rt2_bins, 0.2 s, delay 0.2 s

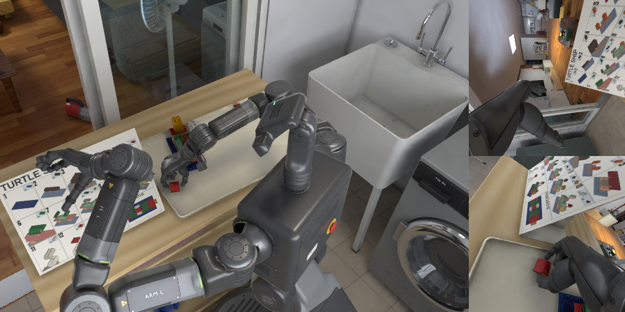R 463 -31 26, 0 0 -100, 67 74 0, 24, tips 15 19 124, 15 74 126, 6 44 74, -10 40 66, -22 39 59. L 425 372 412, 37 69 -63, -92 36 -15, 96, tips 15 12 123, 21 -106 124, 4 -106 125, -13 -107 122, -28 -104 102. Base. Camera -268 670 1201, 40 -57 -72, -80 -60 4

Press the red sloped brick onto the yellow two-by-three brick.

0 128 128 128 128 128 128 217 128 129 128 128 125 128 128 128 128 128 128 128 128 128 128 128 128 128 128 128 128 0 128 128 128 128 128 128 128 128 128 128 128 128 128 128 128 128 128 128
